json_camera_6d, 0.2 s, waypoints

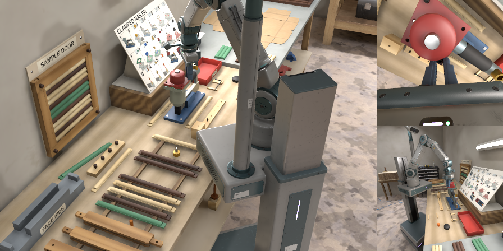R 2 -205 1946, 1 81 59, -26 -57 78, 12. Base. Camera 1179, -1 -81 -59
{"arm": {"position": [0.002, -0.205, 1.946], "rotation": [-0.966, 0.156, -0.205, -0.258, -0.570, 0.780], "gripper": 0.012}, "base": [0.000, 0.000, 0.000]}

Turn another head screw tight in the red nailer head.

{"arm": {"position": [0.001, -0.207, 1.947], "rotation": [-0.726, 0.410, -0.552, -0.688, -0.426, 0.588], "gripper": 0.012}, "base": [0.000, 0.000, 0.000]}
